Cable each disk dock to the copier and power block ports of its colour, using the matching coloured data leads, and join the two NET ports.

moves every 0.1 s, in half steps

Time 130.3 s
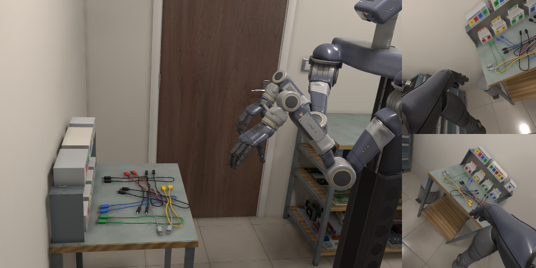C522 R565652641500600500408500462096t515488623i521606624m504606625r487607622l472604602e610625588 L549647553500600500592500539096t515512623i521394624m504394625r487393622l472396602e627651553

R502500500 L502498500
R500498502
R496494504500500502500
R486490506502500508500e496512508
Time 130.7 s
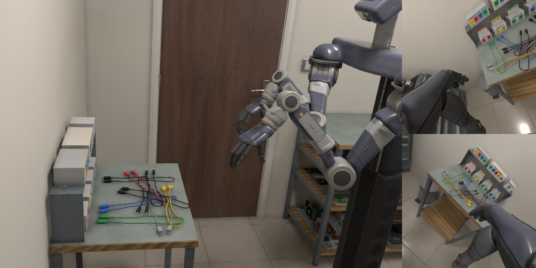C522 R564651642499600500408499462096t515488623i521606624m504606625r487607622l472604602e610625588 L549647553500600500592500539096t515512623i521394624m504394625r487393622l472396602e627651553

R474484510504502512500e496520516
R464478514504502514500e488528522
R456472516504500516500e482536530
R452470514504498518500e482542538
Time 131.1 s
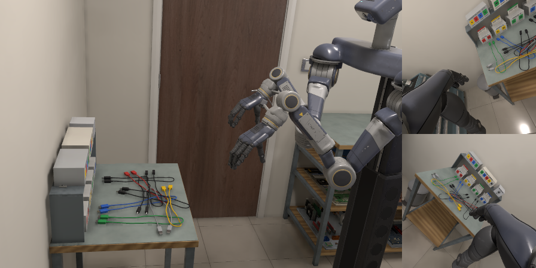C522 R556646644489599503408491462096t515488623i521606624m504606625r487607622l472604602e607631593 L549646553500600500592500539096t515512623i521394624m504394625r487393622l472396602e627651553

R448466512506498520500e486546544
R448466506506496520500e488548550
R452468498506490516500e488552558
R458476490506486512500e492554566
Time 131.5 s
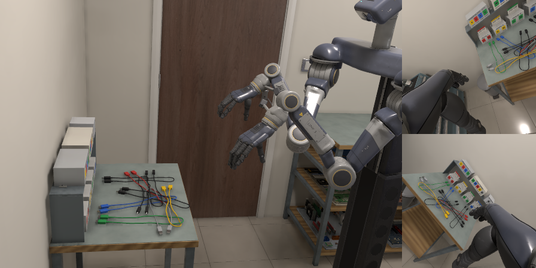C522 R544639645476597507412481457096t515488623i521606624m504606625r487607622l472604602e603642604 L549647553500600500592500539096t515512623i521394624m504394625r487393622l472396602e627651553

R464488480506484508500e502556572
R474502472504482504500e510554576
R486518466502482496500e516550578
R498530466500484490500e522544580
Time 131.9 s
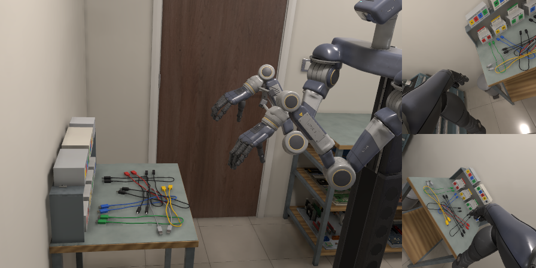C522 R537641638475597507419483444096t515488623i521606624m504606625r487607622l472604602e604654621 L549647553500600500592500539096t515512623i521394624m504394625r487393622l472396602e627651553

R508536476500488488500e524536576
R512534494500498488500e524530570
R512528510502508490500e524522564
R514522516502512494500e526518558
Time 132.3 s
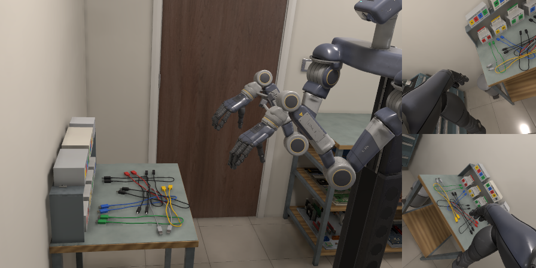C522 R539647637483598508418490443096t515488623i521606624m504606625r487607622l472604602e610660637 L549646553500600500592500539096t515512623i521394624m504394625r487393622l472396602e627651553

R516522516500512494500e528514550
R520524512498512492500e530512542 L504500500
R522526506496512492500e532510534
R524526500496512492500e532508528
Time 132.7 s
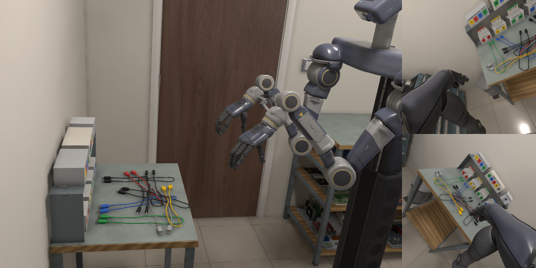C522 R544654640490599507412495453096t515488623i521606624m504606625r487607622l472604602e617663647 L549647553500600500592500539096t515512623i521394624m504394625r487393622l472396602e627651553

R524524496494510492500e530506522
R522522494494508492500e528502516
R522520494494508492500e526502512
R520516492494508492500e522502508
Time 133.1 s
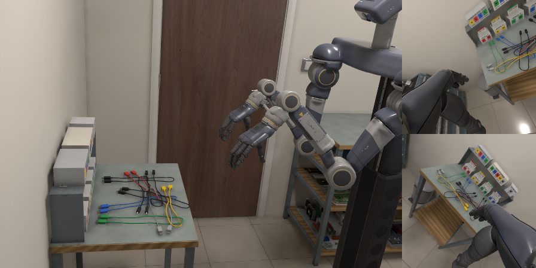C522 R548659639497600503409499459096t515488623i521606624m504606625r487607622l472604602e624664651 L549647553500600500592500539096t515512623i521394624m504394625r487393622l472396602e627651553

R516512492494506494500e516500504
R512510494496504496500e514500504
R510506496496502498500e508502502
Re502502500
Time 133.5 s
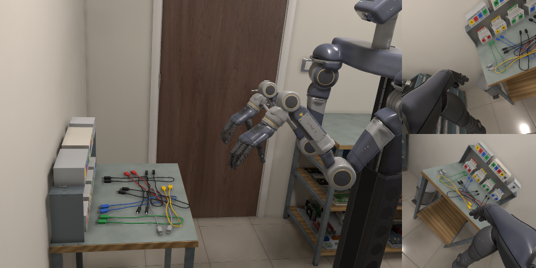C522 R551661637500600500408500462096t515488623i521606624m504606625r487607622l472604602e627664652 L549647553500600500592500539096t515512623i521394624m504394625r487393622l472396602e627651553

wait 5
R504498498
hold
R504498500
hold
hold
hold
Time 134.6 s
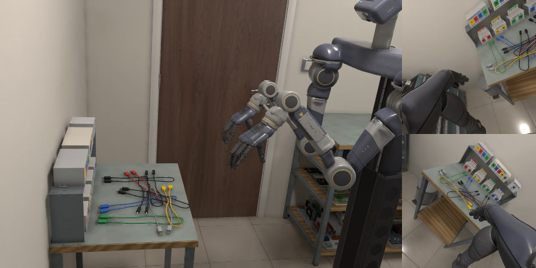C522 R551661637500600500408500461096t515488623i521606624m504606625r487607622l472604602e627664651 L549647553500600500592500539096t515512623i521394624m504394625r487393622l472396602e627651553

B503497497
B508492490
B515486483
B521480476
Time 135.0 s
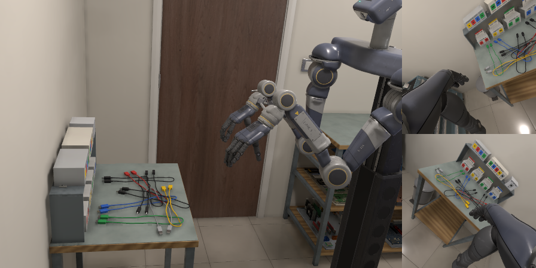C522 R548660642500600500407500464096t515488623i521606624m504606625r487607622l472604602e624664654 L544646558500600500593500536096t515512623i521394624m504394625r487393622l472396602e621651556

B526474469
B531469463
B536465458
B539461454
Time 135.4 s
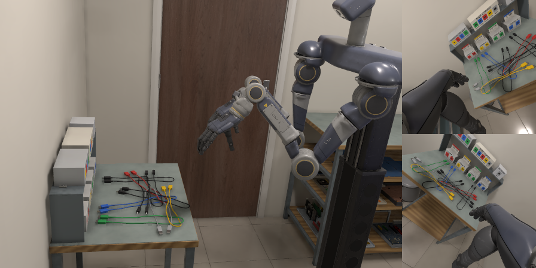C522 R534661663500600500403500475096t515488623i521606624m504606625r487607622l472604602e611664666 L521647580500600500597500525096t515512623i521394624m504394625r487393622l472396602e597651569

B542458450
B544455446
B546452444
B547451443
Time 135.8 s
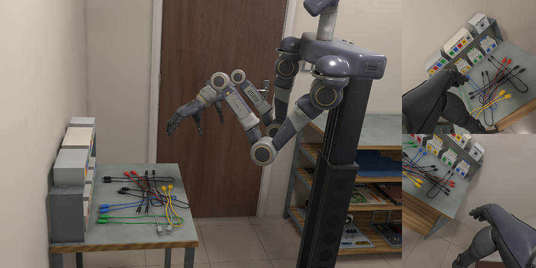C522 R521661691500600500401500489096t515488623i521606624m504606625r487607622l472604602e596664687 L496647611500600500599500511096t515512623i521394624m504394625r487393622l472396602e566651593

B548452443
B547452444
B545453445
R505498497 B543456448
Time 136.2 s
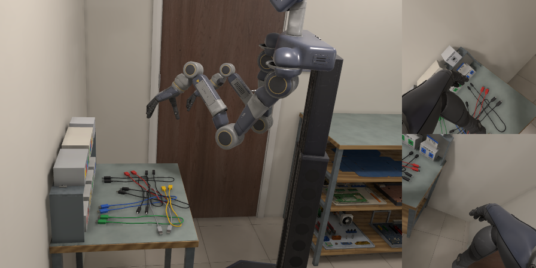C522 R509661734500600500400500509096t515488623i521606624m504606625r487607622l472604602e584664711 L468647660500600500600500491096t515512623i521394624m504394625r487393622l472396602e537651624

B540459451
B537463456
B533467461
B529472466
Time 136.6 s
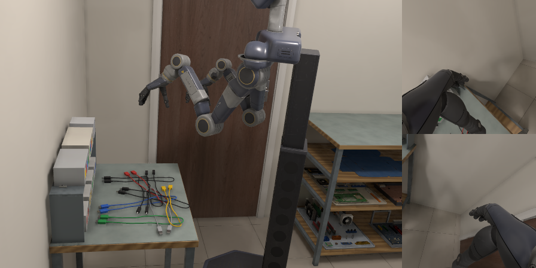C522 R506661765500600500403500522096t515488623i521606624m504606625r487607622l472604602e577664731 L456647698500600500597500477096t515512623i521394624m504394625r487393622l472396602e519651652

B523477472
B518483479
B512489486
B505495494
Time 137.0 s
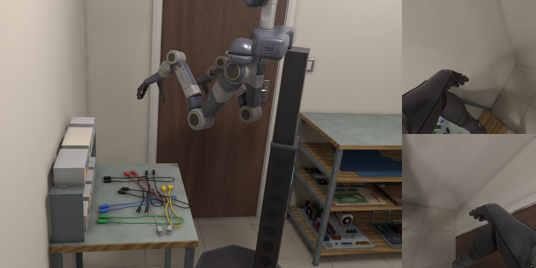C522 R506661780500600499404500529096t515488623i521606624m504606625r487607622l472604602e575664742 L451647717500600499596500471096t515512623i521394624m504394625r487393622l472396602e511651666

L502498493
hold
hold
hold
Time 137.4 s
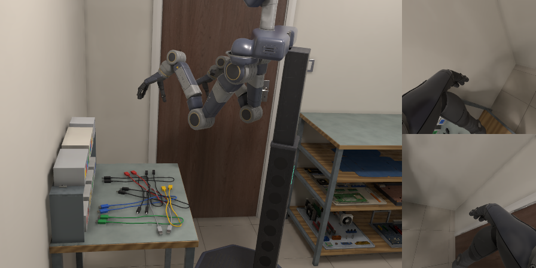C522 R507661779500600500404500529096t515488623i521606624m504606625r487607622l472604602e575664742 L452646716500600500596500471096t515512623i521394624m504394625r487393622l472396602e511651666

hold
hold
hold
hold
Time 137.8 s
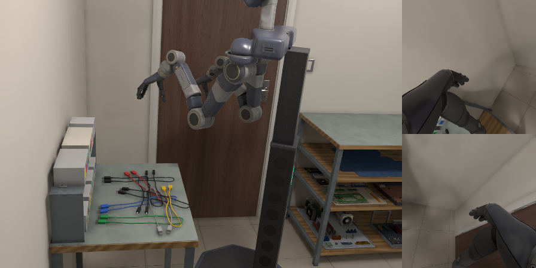C522 R506661780500600500404500529096t515488623i521606624m504606625r487607622l472604602e574664742 L451647717500600500596500471096t515512623i521394624m504394625r487393622l472396602e511651667

hold
hold
E511500
E535501
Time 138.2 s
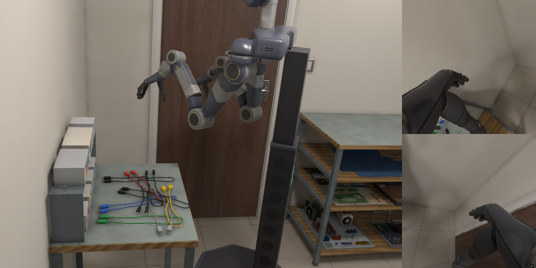C522 R507661780500600500404500529096t515488623i521606624m504606625r487607622l472604602e574664742 L452647716500600500596500471096t515512623i521394624m504394625r487393622l472396602e511651667

E568503
E600505
E624506
E637506
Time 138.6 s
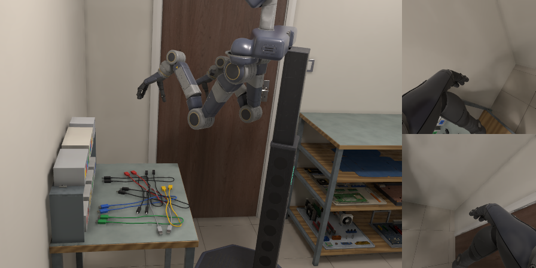C522 R507661780500600500404500529096t515488623i521606624m504606625r487607622l472604602e574664742 L452647716500600500596500471096t515512623i521394624m504394625r487393622l472396602e511651667

E636505
E622505
E595504
E560503
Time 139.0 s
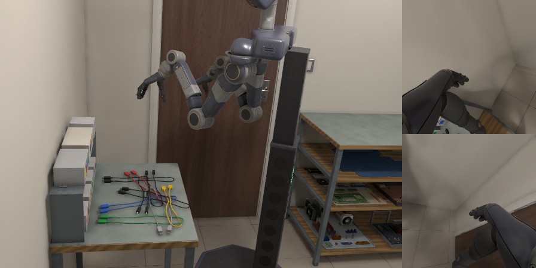C522 R507661780500600500404500529096t515488623i521606624m504606625r487607622l472604602e574664742 L452647716500600500596500471096t515512623i521394624m504394625r487393622l472396602e511651667

hold
hold
hold
hold
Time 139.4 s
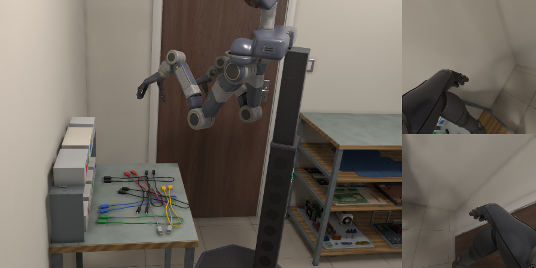C522 R507661780500600500404500529096t515488623i521606624m504606625r487607622l472604602e574664742 L452647716500600500596500471096t515512623i521394624m504394625r487393622l472396602e511651667

hold
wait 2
R501506498e499506502 L501506498e500506500
R501520498e499520502 L501520498e500520500
R503534499e500534500 L503534499e500534500
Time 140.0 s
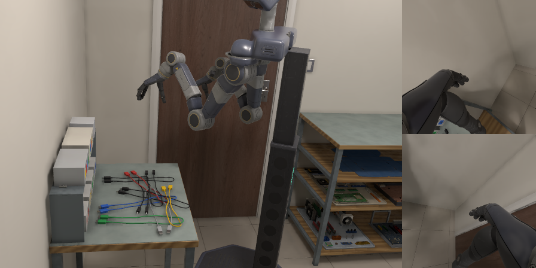C522 R506662780500600500404500529096t515488623i521606624m504606625r487607622l472604602e575666742 L451648716500600500596500471096t515512623i521394624m504394625r487393622l472396602e511653667

R503546499e504540495 L503546499e503542497
R501548498e504540495 L503548499e503544497
R501542498e501540498 L501542496e501542498
R503538499e499540502 L501538496e500540500
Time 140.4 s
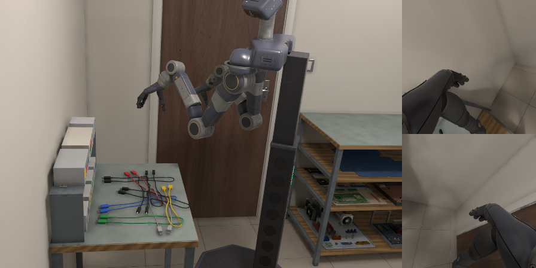C522 R506673780500600500404500529096t515488623i521606624m504606625r487607622l472604602e576675741 L452658717500600500596500471096t515512623i521394624m504394625r487393622l472396602e512663666

R503536499e499540504 L503536499e497538501
R503536499e497540503 L503536499e497538501
R503532499e494540504 L501534498e497538503
R501522498e490536511 L501522498e493530506
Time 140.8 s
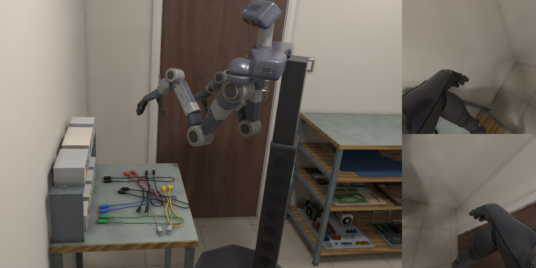C522 R507682780500600500404500529096t515488623i521606624m504606625r487607622l472604602e575684741 L451668716500600500596500471096t515512623i521394624m504394625r487393622l472396602e511671666

Re493518508
hold
hold
L503502497
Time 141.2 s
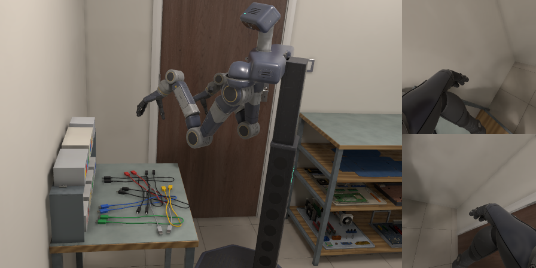C522 R506683780500600500404500529096t515488623i521606624m504606625r487607622l472604602e574686742 L451669717500600500596500471096t515512623i521394624m504394625r487393622l472396602e511673667

hold
hold
Li499500500m500510500r500504501
Li497500500m500534493r500524499l501512505
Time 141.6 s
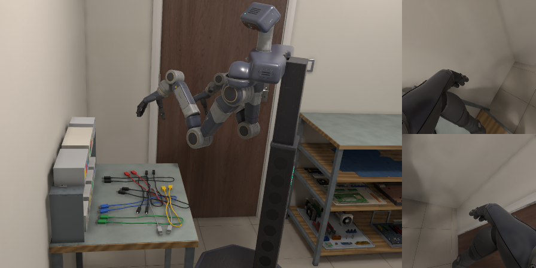C522 R506683780500600500404500529096t515488623i521606624m504606625r487607622l472604602e574686742 L451669716500600500596500471096t515512623i521394624m504396625r487394622l472396602e511673667

Li495500500m501555471r501558481l505543504
Li495500500m502550457r502560455l507563481
Lm502528461r502539451l505551456
Lr502512467l503523457
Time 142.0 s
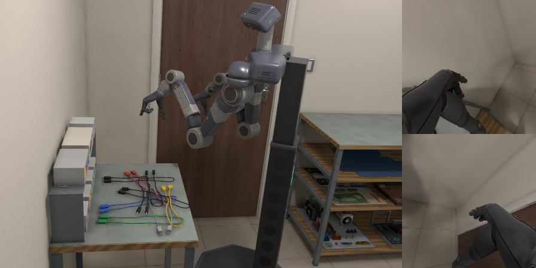C522 R506683780500600500404500529096t515488623i521606624m504606625r487607622l472604602e574686742 L452669716500600500596500471072t515512623i515395624m506456582r489460577l478462576e511673667

Lm501503492
Lm500500495l500499491
Lr500499495l500499496
L501498498m500499497
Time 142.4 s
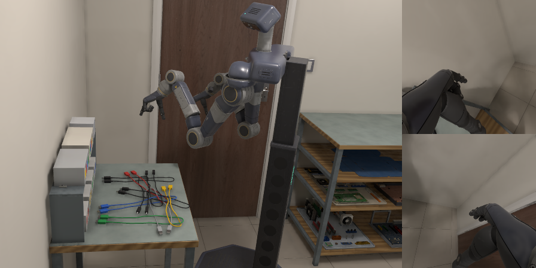C522 R506683780500600500404500529096t515488623i521606624m504606625r487607622l472604602e574686742 L451669716500600500596500471072t515512623i515395624m506457575r490461570l478461561e511673667

L495492496504496501500
L484480490507492505500
L473468481512486509500e498496510
L461456473519478511500e501494515
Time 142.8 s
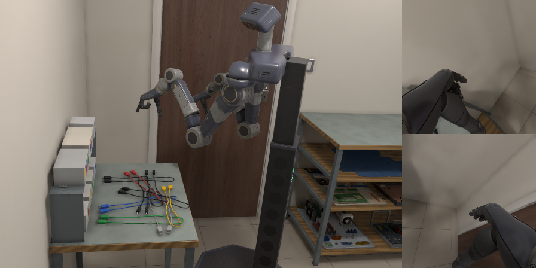C522 R506683780500600500404500529096t515488623i521606624m504606625r487607622l472604602e574687742 L447665715497600505597504477072t515512623i515395624m506456574r490460566l478461560e510672668

L454446464522470515500e500492517
L446436450525464518500e497490520
L441430436529460519500e498488523
L439428418533456521500e499484525
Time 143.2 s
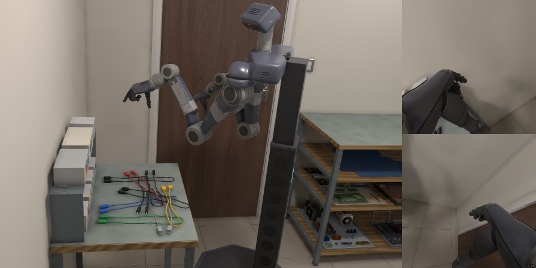C522 R506683780500600500404500529096t515488623i521606624m504606625r487607622l472604602e574687742 L433649703478595524597520510072t515512623i515395624m506456574r490460566l478461560e510670672

L444430398535450521500e499482527
R503500497 L451436380534444519500e500482530
L460446366534442519500e499478532
L473460354532440516500e501478532
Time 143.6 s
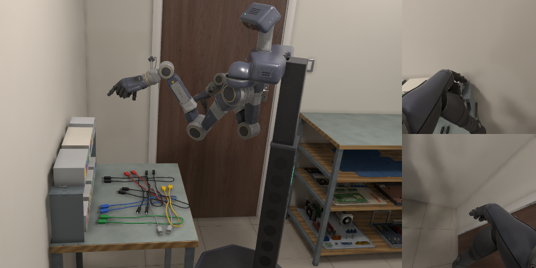C522 R507683780500600500404500529096t515488623i521606624m504606625r487607622l472604602e574687742 L421636675453582533580524555072t515512623i515395624m506456574r490460566l478461560e510666679

L489476345531438514500e503476533
L505494342527438512500e505476532
L522512346524438509500e505476532
L539524354520440503500e505476532
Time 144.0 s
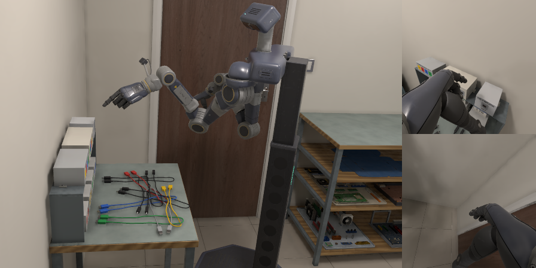C522 R507683780500600500404500529096t515488623i521606624m504606625r487607622l472604602e574687742 L422635641433571522543513589072t515512623i515395624m506456574r490460566l478461560e510660686

L551536367517444500500e504474529
L559544381513448499500e507476526
L566548396510452495500e506478524
L568548414509458493500e505478521
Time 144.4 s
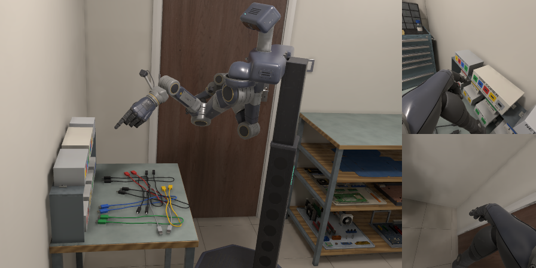C522 R507683780500600500404500529096t515488623i521606624m504606625r487607622l472604602e574687742 L436645615430571503507503600072t515512623i515395624m506456574r490460566l478461560e511655692

L563546432505464491500e506480519
L558540447503470491500e505482517
L551532461503478492500e504486512
L538524471502484494500e503490510
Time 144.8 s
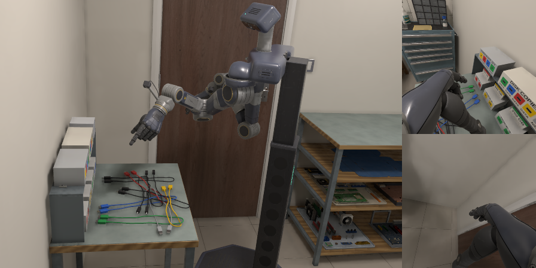C522 R507683780500600500404500529096t515488623i521606624m504606625r487607622l472604602e575686742 L447653604434575492488500599072t515512623i515395624m506456574r490460566l478461560e512651695

L526514482500488496500e500494504
L514506492e501498503
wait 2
L501500498
hold
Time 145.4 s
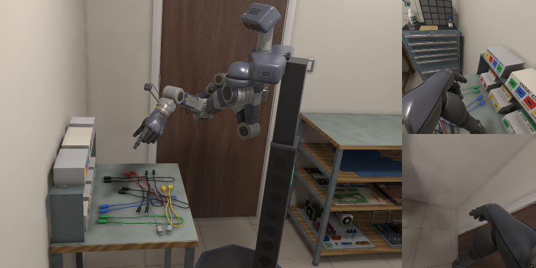C522 R507683780500600500404500529096t515488623i521606624m504606625r487607622l472604602e574687742 L450655602437576489483500599072t515512623i515395624m506456574r490460566l478461560e513650696

hold
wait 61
L502492518502500501500t500493502i500513502
L503490539t500488502i500517502
L496506556t500489501i500516501
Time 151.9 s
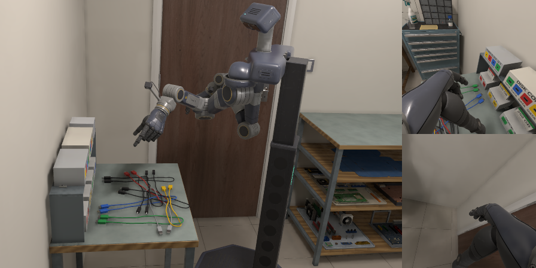C522 R506683780500600500404500529096t515488623i521606624m504606625r487607622l472604602e574687742 L450654606436576489483500599060t515507625i515406626m506456574r490460566l478461560e516650698

L488528566t500489500i500511500
L480550567t500491499i500511500
L473568562t500490500i500512500
L470578559t500489500i500512500e548524492
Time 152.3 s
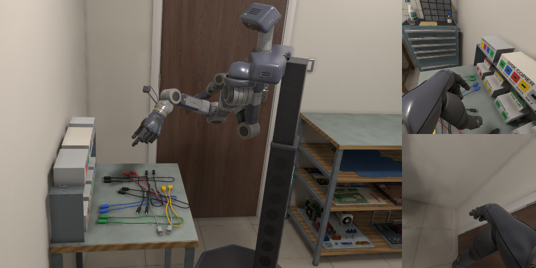C522 R507683780500600500404500529096t515488623i521606624m504606625r487607622l472604602e574687742 L445665621436576489483500599040t515493624i515421626m506456574r490460566l478461560e530656699

L469582557t500489500i500512500
L469582555t500490500i500511500
L468582552t500491500i500506500
L464582544t500490500i500504500
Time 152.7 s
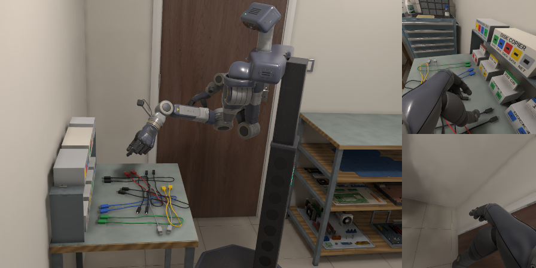C522 R507683780500600500404500529096t515488623i521606624m504606625r487607622l472604602e574687742 L438683634436576489483500599021t515481625i515434626m506456574r490460566l478461560e537661696

L462584533t500496500e487516484
L461576513t501488497i502515496m500500499r500500498l500500499e474512484
L458564497t500497500i500501500m499500500r500500499l501500500e465512481
L464548493t500489498i501509497m500500499l500500499e466508483
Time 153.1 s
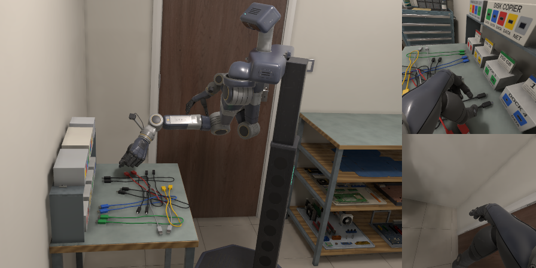C522 R507683780500600500404500529096t515488623i521606624m504606625r487607622l472604602e574687742 L428700638436576489483500598006t516471623i516443624m506456574r490460565l479461559e532665692

L475534493t499501501i498492501m500500501r500500501l500500501
L489516496i499494501
hold
hold
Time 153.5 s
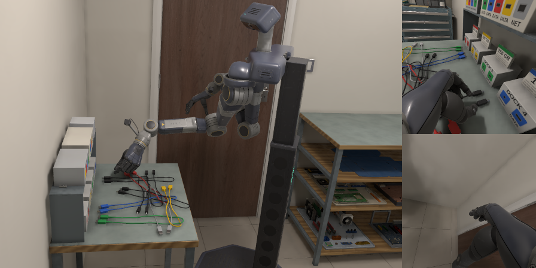C522 R507683780500600500404500529096t515488623i521606624m504606625r487607622l472604602e574687742 L425705637436576489483500599010t515471624i515436625m506456575r490460566l478461560e529665690

hold
hold
hold
L501498498
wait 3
L487506495500498500500t500496499i500503499m500500499l501500499
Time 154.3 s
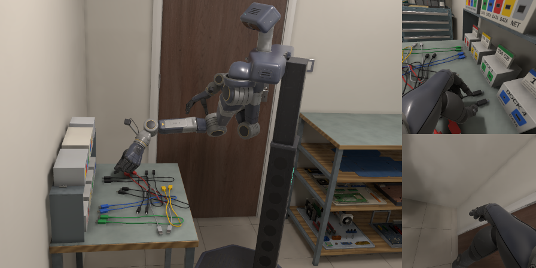C522 R507683780500600500404500529096t515488623i521606624m504606625r487607622l472604602e574687742 L425705637436576489483500599011t515472624i515435625m506456575r490460566l478461560e529665690

L472514494500496500500t501489497i501511497m500500497r500500498l501500498
L469526493500496500500t501495499i501505499m500500499r500500499l500500499
L474534495500496500500t501488497i502511497m500500498r500500498l500500498
L487532495t502483494i503516494m500500497r500500497l500500497
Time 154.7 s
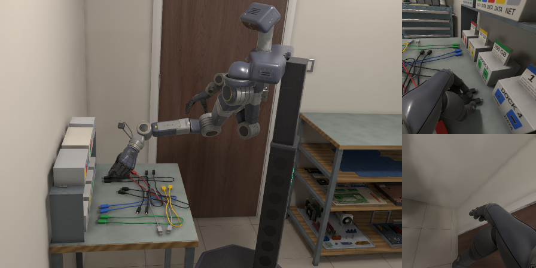C522 R506683780500600500404500529096t515488623i521606624m504606625r487607622l472604602e574687742 L418711636437577487480500598000t516464622i516443624m506456573r490460565l479461559e521665687

L497524497t499506502i498493502m500500502r500500501l500500501
L502518501t498512503i498488503m500500502
L500518500t497514504i497486504r500500502l500500502
Li497486503m500500501r500500501l500500501
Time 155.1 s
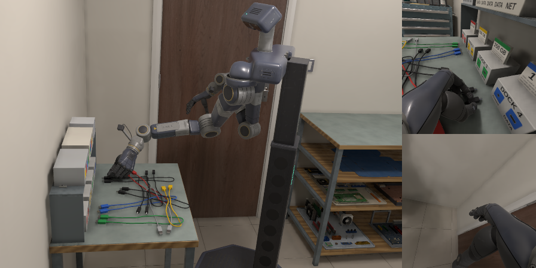C522 R507683780500600500404500529096t515488623i521606624m504606625r487607622l472604602e575687742 L418712636436576486480500598004t515469624i517444623m506456574r490460566l478461559e521666686

Lt499501501i496485504
Lt500498499
Lt499499499
Lt500492499i499500500
